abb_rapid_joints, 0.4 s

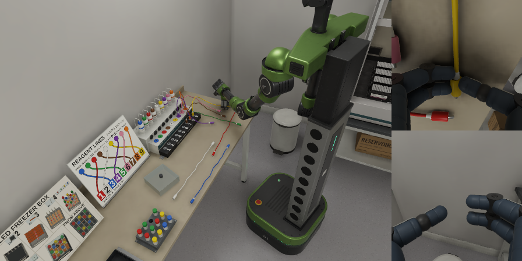R joints 75 -16 106 83 -58 3, 328 -639 930, 53 -84 -6, -84 -54 8, 22, tips 0 -20 130, 12 19 131, -12 19 131. L joints -21 30 61 35 -71 127, 605 -51 798, -12 -3 -99, 33 -94 -1, 4, tips 0 11 125, 12 -10 128, -12 -11 130. Torso joints 616. Base. Camera -507 1256 2121, 56 -49 -67, -71 -70 -7
T_ROB_R: MoveAbsJ [75.5,-16.0,106.0,83.2,-58.0,2.5], vmax, fine, tool0;
T_ROB_R: g_MoveTo 22.0;
T_ROB_R: Set_thumb [0.0,-20.0,129.7];
T_ROB_R: Set_index [11.5,19.3,130.8];
T_ROB_R: Set_middle [-11.5,18.8,130.6];
T_ROB_L: MoveAbsJ [-20.6,30.0,61.0,35.2,-71.3,126.6], vmax, fine, tool0;
T_ROB_L: g_MoveTo 4.0;
T_ROB_L: Set_thumb [0.0,10.5,125.1];
T_ROB_L: Set_index [11.5,-10.0,128.0];
T_ROB_L: Set_middle [-11.5,-11.3,130.4];
Set_torso [616.4];
Set_base [0.0,0.0,0.0];

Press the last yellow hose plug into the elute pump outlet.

T_ROB_R: MoveAbsJ [75.6,-16.0,106.1,83.3,-58.1,2.6], vmax, fine, tool0;
T_ROB_R: g_MoveTo 22.4;
T_ROB_R: Set_thumb [0.0,-20.0,129.8];
T_ROB_R: Set_index [11.5,19.2,130.9];
T_ROB_R: Set_middle [-11.5,19.2,130.8];
T_ROB_L: MoveAbsJ [-20.5,29.6,64.9,34.8,-74.7,128.6], vmax, fine, tool0;
T_ROB_L: g_MoveTo 0.0;
T_ROB_L: Set_thumb [0.0,-7.3,112.5];
T_ROB_L: Set_index [11.5,4.6,120.4];
T_ROB_L: Set_middle [-11.5,7.4,118.7];
Set_base [-0.1,-0.1,0.0];
